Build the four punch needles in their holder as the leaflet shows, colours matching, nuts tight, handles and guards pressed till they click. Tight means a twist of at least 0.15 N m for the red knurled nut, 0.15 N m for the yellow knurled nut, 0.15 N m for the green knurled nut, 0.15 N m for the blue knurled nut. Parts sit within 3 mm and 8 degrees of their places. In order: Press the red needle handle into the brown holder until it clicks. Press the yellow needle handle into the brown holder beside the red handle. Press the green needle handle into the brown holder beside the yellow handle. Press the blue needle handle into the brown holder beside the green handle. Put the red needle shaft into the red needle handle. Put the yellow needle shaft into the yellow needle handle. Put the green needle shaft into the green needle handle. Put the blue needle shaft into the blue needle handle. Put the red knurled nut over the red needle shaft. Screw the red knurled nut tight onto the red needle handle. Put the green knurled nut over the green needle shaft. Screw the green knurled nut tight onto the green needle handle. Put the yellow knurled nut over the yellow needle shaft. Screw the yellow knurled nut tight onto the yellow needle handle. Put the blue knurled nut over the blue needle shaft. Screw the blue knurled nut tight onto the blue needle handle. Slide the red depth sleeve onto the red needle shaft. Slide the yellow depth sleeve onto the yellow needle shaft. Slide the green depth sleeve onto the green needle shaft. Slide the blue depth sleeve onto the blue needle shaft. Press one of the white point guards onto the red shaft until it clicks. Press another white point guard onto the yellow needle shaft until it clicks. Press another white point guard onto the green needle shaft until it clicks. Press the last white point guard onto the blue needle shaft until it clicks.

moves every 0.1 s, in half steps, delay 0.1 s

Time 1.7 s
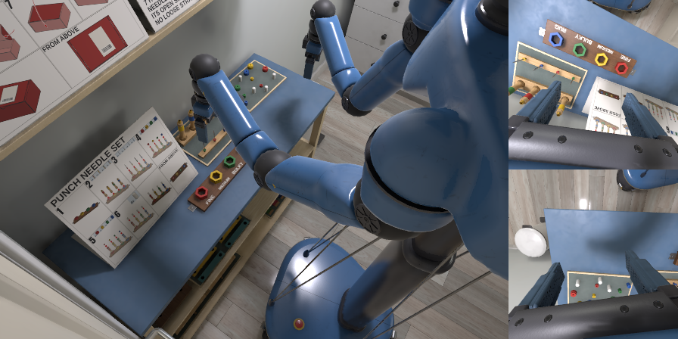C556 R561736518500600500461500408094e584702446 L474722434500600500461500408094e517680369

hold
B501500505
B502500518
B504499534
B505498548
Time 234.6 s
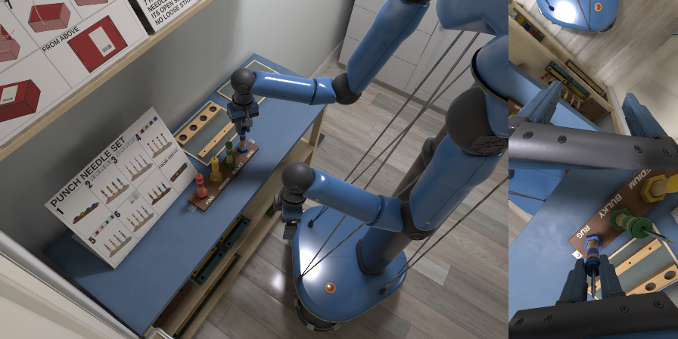C556 R498755459500600500404500472022e577703460 L530743367500600500498500400094e605706350

R500500502500608500500
R500500502500608500500
R502500502500608500500
R502500500500608500500
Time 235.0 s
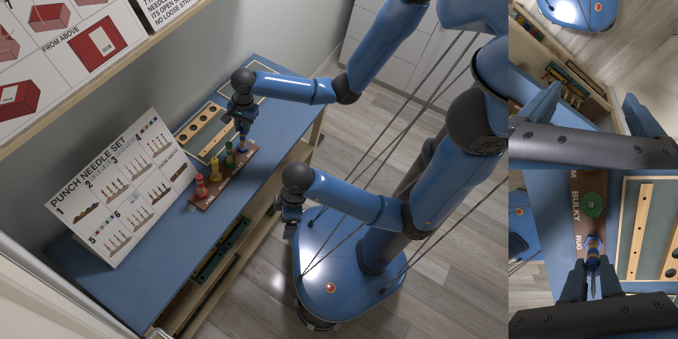C556 R498755459500600500415500553022e577703460 L530743367500600500498500400094e605706350

R502500500500610498500
R502500500500584498500
R502500500500538500500
hold
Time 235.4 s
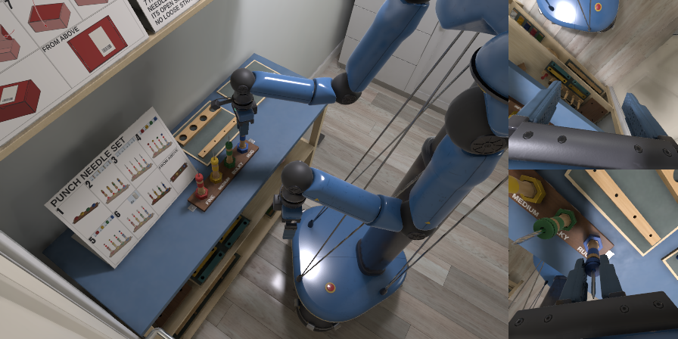C556 R498755459500600500475500597022e577703460 L530743367500600500498500400094e605706350

hold
R502498500500500500510
R502498500500500500508
hold
hold
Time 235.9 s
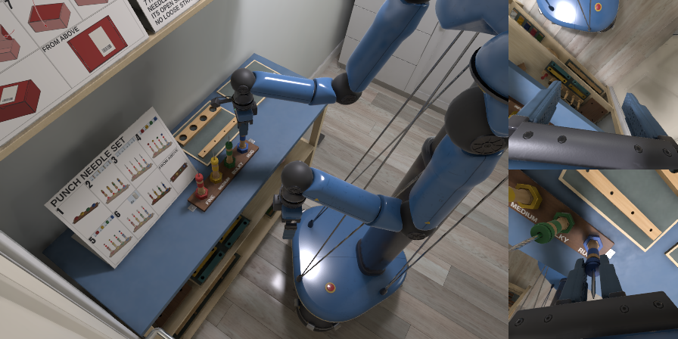C556 R498755459500600500479500598022e578703460 L530743367500600500498500400094e605706350

hold
R500500500
R498500500500492500500
R498500500500454500500
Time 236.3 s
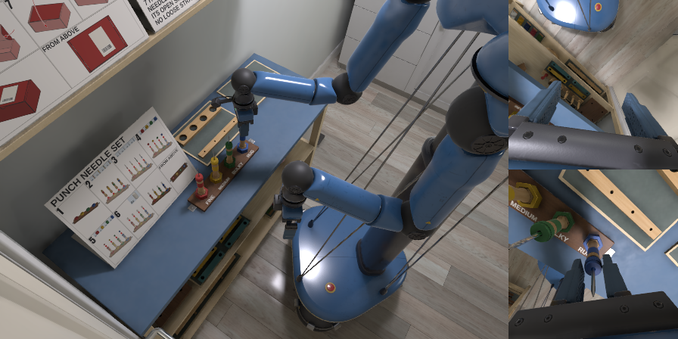C556 R498755459500600500478500598030e578703460 L530743367500600500498500400094e605706350

R500500500500414500500
R502500500500396500500
R502498500500392500500
R500498500500392500500
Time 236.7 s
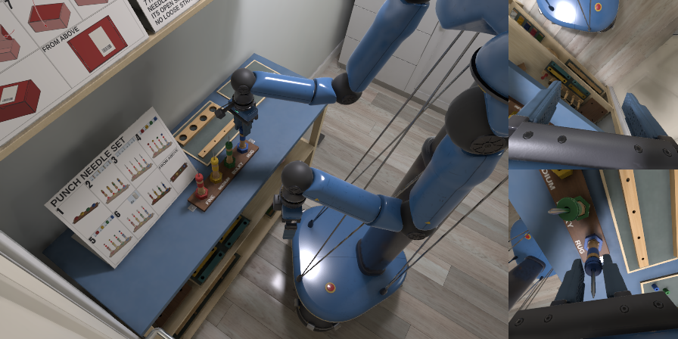C556 R498755459500600500423500564030e578704460 L530743367500600500498500400094e605706350

R500500500500390500500
R500500500500392498500
R500500500500392498500
R500500500500392500500
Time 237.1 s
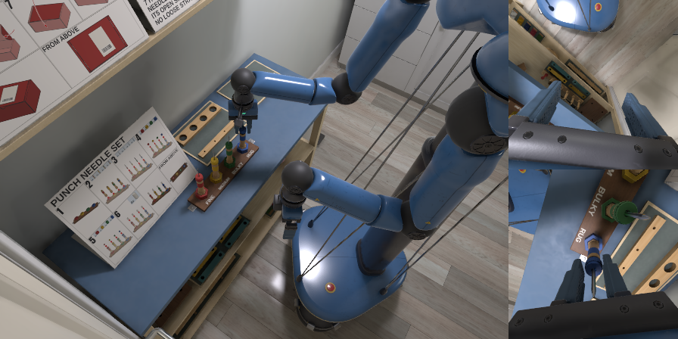C556 R498755459500600500401500486030e577703460 L530743367500600500498500400094e605706350

R500500500500392500500
R500498500500392500500
R500498500500392500500
R502500500500392500500
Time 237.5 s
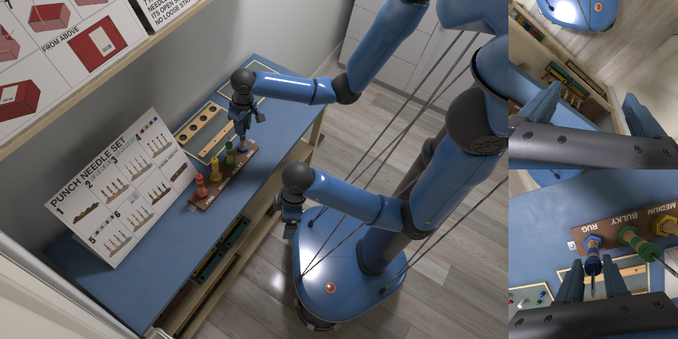C556 R498755459500600500444500417030e577703460 L530743367500600500498500400094e605706350

R500500500500392500500
R500500500500392500500
R500500500500392500500
R500500500500392500500
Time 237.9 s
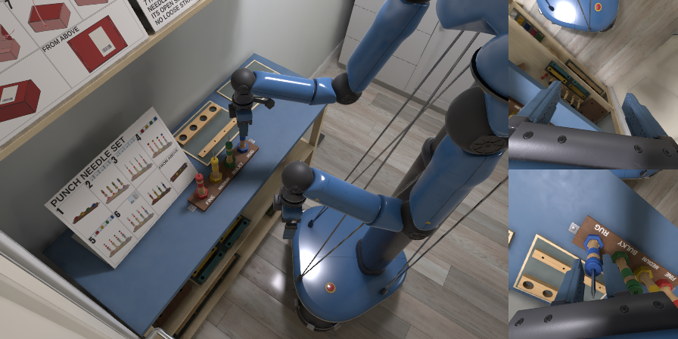C556 R498755459500600500525500403030e578703460 L530743367500600500498500400094e605706350

R500498500500392500500
R500498500500392500500
R500500500500392500500
R500500500500392500500
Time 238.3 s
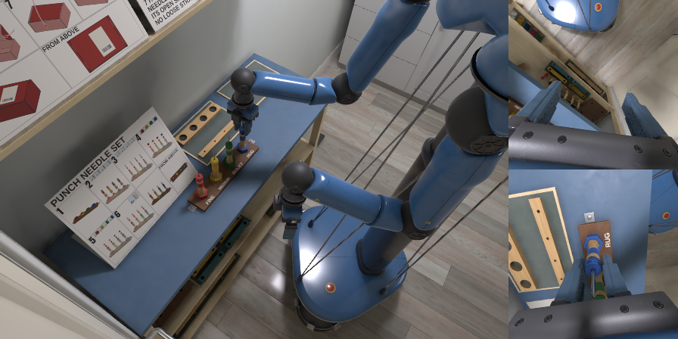C556 R498755459500600500588500453030e577703460 L530743367500600500498500400094e605706350

R500500500500392500500
R502500500500392500500
R502500500500392500500
R500500500500392500500
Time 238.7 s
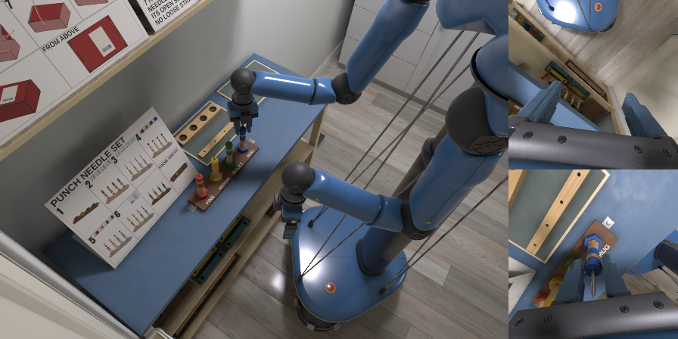C556 R498755459500600500594500535030e577703460 L530743367500600500498500400094e605706350

R500498500500392500500
R500498500500392500500
R500500500500400500500
R500500500500438502500
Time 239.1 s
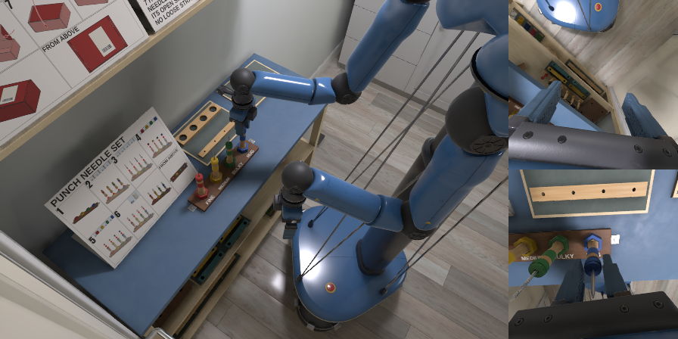C556 R498755459501600500538500592030e577703460 L530743367500600500498500400094e605706350

R500500500500478502500
hold
R500500500500502500482
hold
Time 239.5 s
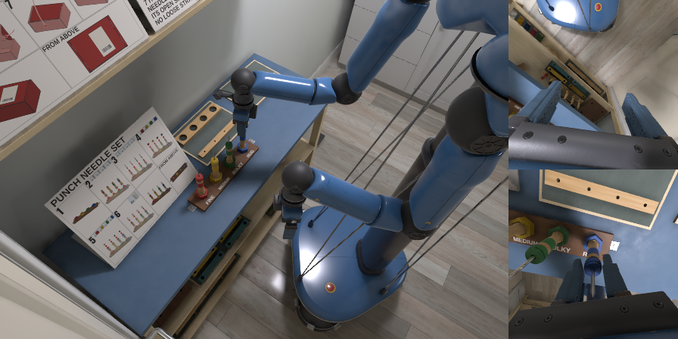C556 R498755459500600500520500598030e578703460 L530743367500600500498500400094e605706350

R500498500
hold
hold
hold
R500498500500506500500
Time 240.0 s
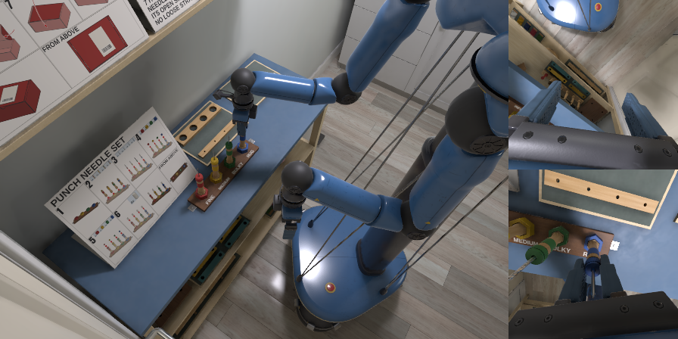C556 R498755459500600500521500598024e577703460 L530743367500600500498500400094e605706350

R500498500500546500500
R500498500500588500500
R502498500500604500500
R502498500500608500500
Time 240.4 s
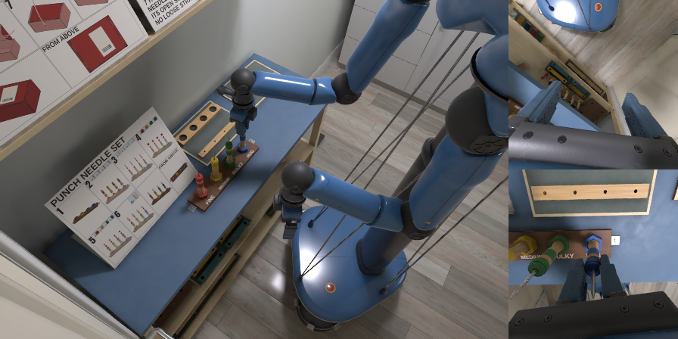C556 R498755459500600500553500585024e577703460 L530743367500600500498500400094e605706350

R500498500500608500500
R500498500500608500500
R500498500500608500500
R500498500500608500500
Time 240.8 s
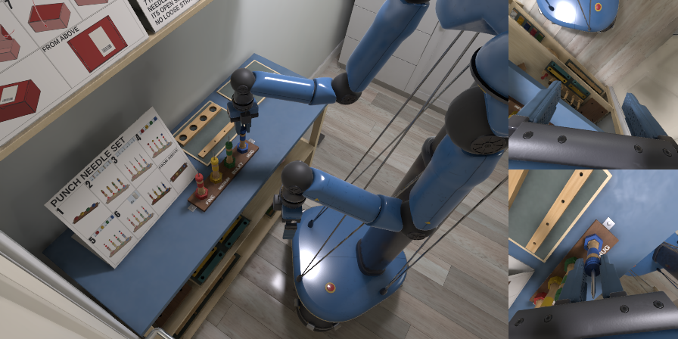C556 R498755459500600500599500517024e577703460 L530743367500600500498500400094e605706350

R500498500500608500500
R500498500500608500500
R500498500500608500500
R500498500500608500500
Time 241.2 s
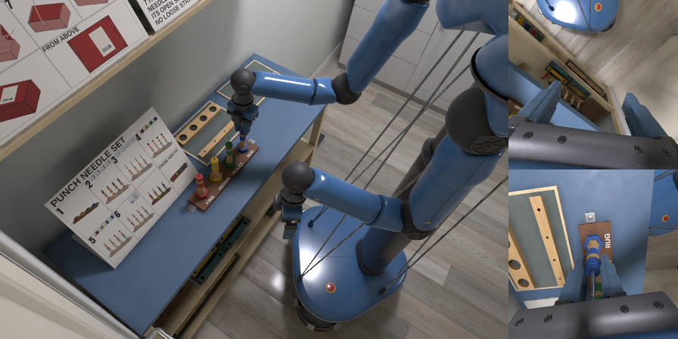C556 R498755459500600500579500438024e577703460 L530743367500600500498500400094e605706350

R500498500500608500500
R500498500500608500500
R500498500500608500500
R500498500500608500500
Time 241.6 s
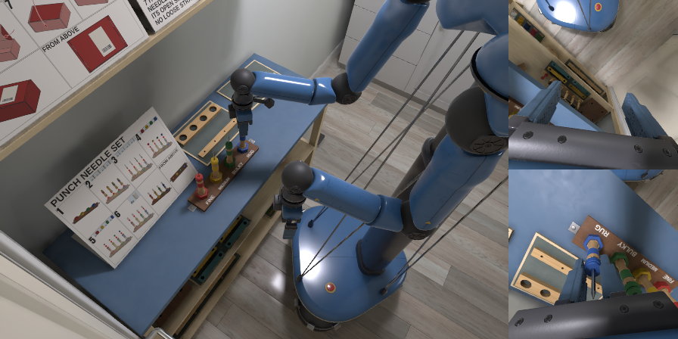C556 R498755459500600500507500400024e577703460 L530743367500600500498500400094e605706350

R500498500500610500500
R500498500500610500500
R500498500500608500500
R500498500500606500500
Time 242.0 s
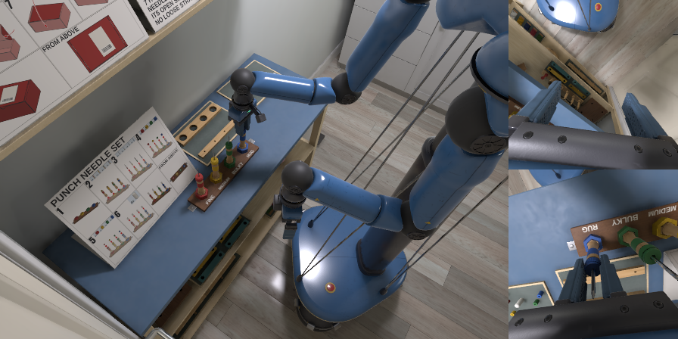C556 R498755459500600500430500428024e577703460 L530743367500600500498500400094e605706350

R500498500500608500500
R500498500500608500500
R502498500500608500500
R502498500500610500500
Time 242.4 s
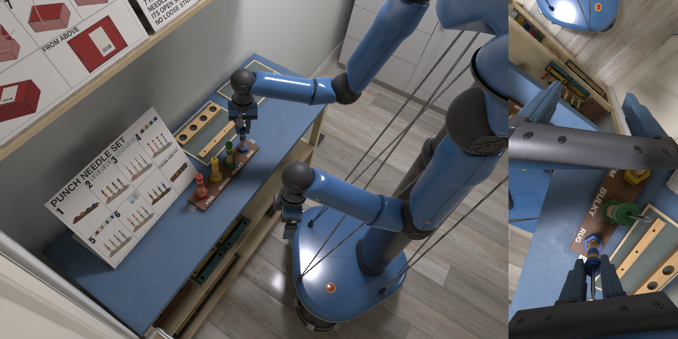C556 R498755459500600500400500503024e577703460 L530743367500600500498500400094e605706350

R500498500500608500500
R500498500500608500500
R500498500500608500500
R502498500500600500500
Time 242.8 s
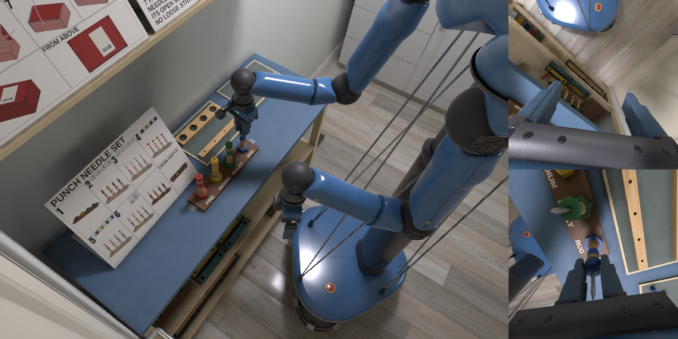C556 R498755459500600500435500576024e577703460 L530743367500600500498500400094e605706350

R500498500500562500500
hold
hold
R502498500500500500500
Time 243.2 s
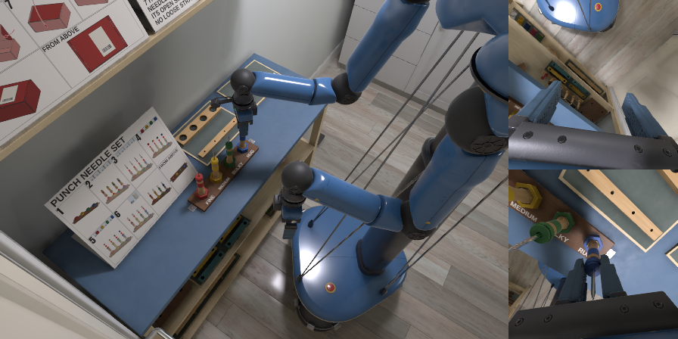C556 R498755459500600500478500598024e577703460 L530743367500600500498500400094e605706350

hold
R500498500500500500510
R500498500500500500507
hold
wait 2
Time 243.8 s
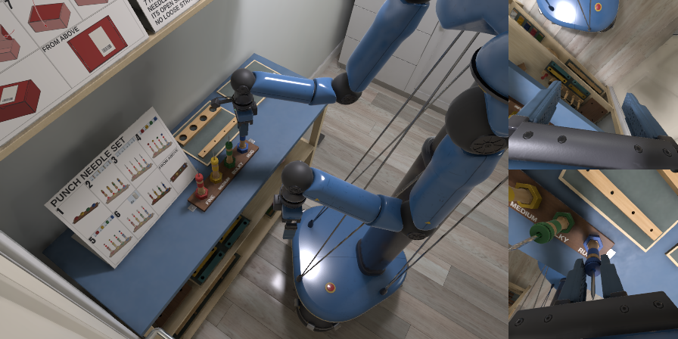C556 R498755459500600500479500598031e578703460 L530743367500600500498500400094e605706350

R502500500
R502500500500492500500
R500500500500454500500
R500500500500414500500
